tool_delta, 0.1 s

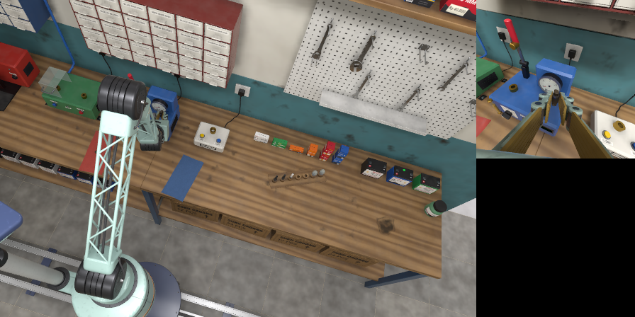R -240 1571 988, 0 61 79, 100 1 0, 18. Camera 1818, 10 90 43, 99 -11 0

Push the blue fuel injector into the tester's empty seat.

R510439513499501500482
